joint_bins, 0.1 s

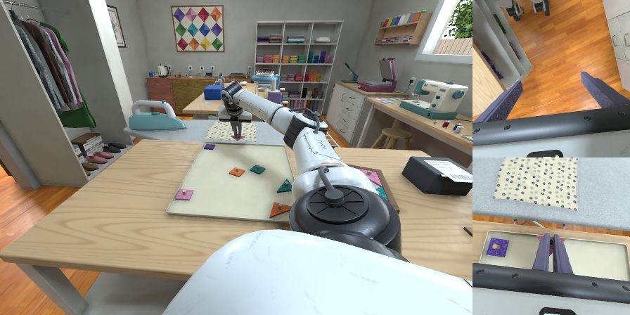R joints 69 82 -55 57 -127 76 50, 403 -843 79, 15 -57 -81, -97 -25 0, 8. L joints 146 8 -140 44 151 -111 21, 492 182 362, 0 0 -100, 0 100 0, 128. Torso joints 401. Base. Head -68 30. Camera 104 -84 418, 32 -80 -50, -93 -37 0

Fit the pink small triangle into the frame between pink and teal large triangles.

121 147 124 142 145 119 121 13 127 128 128 127 128 128 128 255 128 128 128 128 128 128
